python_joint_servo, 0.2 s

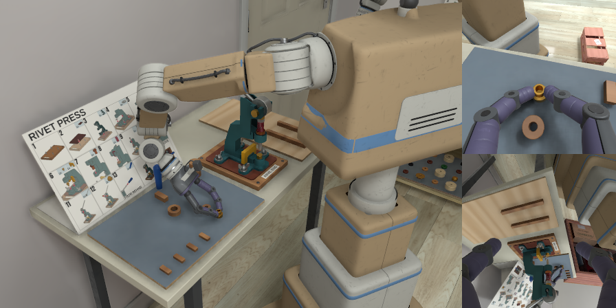R joints 112 35 -110 94 -57 33 -32, 416 -161 262, -8 45 -89, -99 -17 0, 89, tips 0 -53 146, 0 53 146. L joints 72 57 -126 73 -65 48 53, 156 395 31, -54 -54 -64, -71 71 0, 9, tips 0 13 146, 0 -12 146. Torso joints 561. Base. Camera -731 731 853, 76 -33 -56, -40 -92 0
right.servo_j([1.949, 0.611, -1.925, 1.639, -1.003, 0.578, -0.565])
right.gripper.move(0.089)
right.move_thumb(0.000, -0.053, 0.146)
right.move_index(0.000, 0.053, 0.146)
left.servo_j([1.252, 0.997, -2.207, 1.268, -1.129, 0.836, 0.919])
left.gripper.move(0.009)
left.move_thumb(0.000, 0.013, 0.146)
left.move_index(0.000, -0.012, 0.146)
torso.move(0.561)
base.move(0.000, 0.000, 0.000)

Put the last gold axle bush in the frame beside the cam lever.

right.gripper.move(0.090)
left.servo_j([1.287, 1.030, -2.191, 1.327, -1.148, 0.794, 0.938])
left.gripper.move(0.000)
left.move_thumb(0.000, 0.008, 0.144)
left.move_index(0.000, -0.006, 0.144)
